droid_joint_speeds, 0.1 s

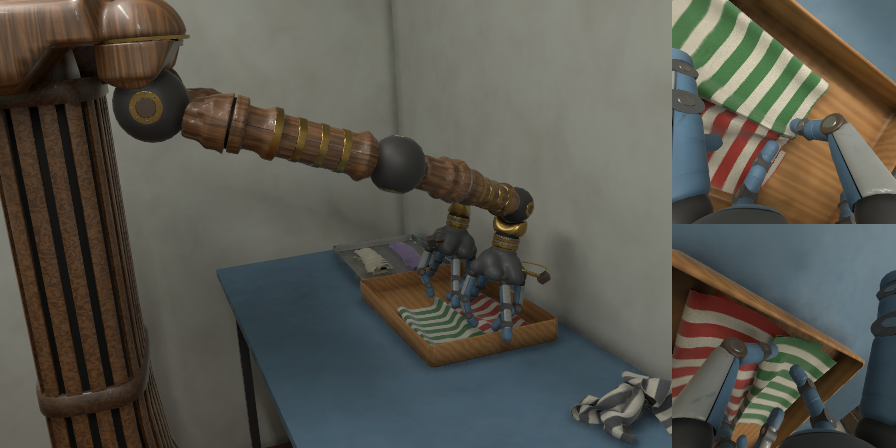R joints 8 72 -104 40 96 -83 -138, 761 -81 57, -30 -3 -95, -94 16 29, 31, tips 0 -25 178, 146 0 158, 0 25 178, -146 0 158. L joints 21 64 -90 54 80 -88 25, 738 140 55, -29 -3 -96, -94 16 29, 30, tips 0 25 179, 143 0 161, 0 -25 179, -146 0 157. Torso joints 463. Base. Camera 128 -1463 725, 20 94 -26, 97 -23 -8

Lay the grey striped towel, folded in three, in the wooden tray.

[0.15, 0.07, -0.03, 0.34, -0.14, 0.22, 0.31, 0.84, 0.000, 0.000, 0.000, 0.000, 0.000, 0.000, 0.000, 0.000, 0.000, 0.000, 0.000, 0.000, 0.04, 0.02, 0.00, 0.11, -0.13, 0.15, -0.02, 0.84, 0.000, 0.000, 0.000, 0.004, 0.000, -0.010, 0.000, 0.000, 0.000, 0.000, 0.000, 0.000, 0.000, 0.000, 0.000, 0.00]
